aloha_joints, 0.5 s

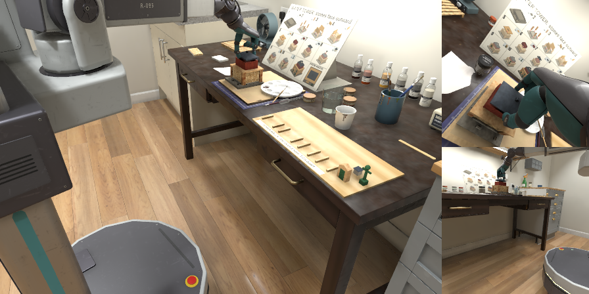R joints -15 83 130 -23 -52 39, 745 146 892, 0 0 -100, 97 -26 0, 32, tips 15 11 122, 15 82 123, 7 34 77, -8 30 70, -18 31 62. Torso joints 667. Base. Camera -150 -777 1267, 53 65 -54, 77 -64 -2
[-0.267, 1.447, 0.130, -0.395, -0.907, 0.689, 0.34, 0.015, 0.011, 0.122, 0.015, 0.082, 0.123, 0.007, 0.034, 0.077, -0.008, 0.030, 0.070, -0.018, 0.031, 0.062, 0.667, 0.000, 0.000, 0.000]

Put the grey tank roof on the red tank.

[-0.270, 1.432, 0.135, -0.394, -0.913, 0.690, 0.18, 0.015, 0.016, 0.121, 0.016, 0.074, 0.123, 0.007, 0.034, 0.078, -0.009, 0.030, 0.069, -0.017, 0.031, 0.063, 0.667, 0.000, 0.000, 0.000]
